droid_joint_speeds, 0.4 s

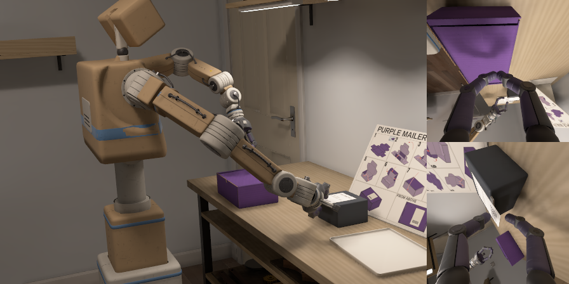R joints 51 58 -96 54 16 44 -85, 514 -406 917, 64 66 -41, -53 -1 -85, 26, tips 0 -21 146, 0 21 147. L joints 101 13 -121 83 -34 16 -12, 462 40 987, 8 -45 -89, 100 2 8, 0, tips 0 5 146, 0 -8 147. Torso joints 586. Base. Camera -337 -1892 1458, 32 93 -19, 94 -34 -6

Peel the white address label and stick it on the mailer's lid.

[0.00, 0.00, 0.00, 0.00, 0.00, 0.00, 0.00, 0.92, 0.000, 0.026, -0.001, 0.000, -0.019, 0.000, 0.00, 0.00, 0.00, 0.00, 0.00, 0.00, 0.00, 1.00, 0.000, 0.000, -0.002, 0.000, -0.004, 0.001, 0.000, 0.000, 0.000, 0.000]
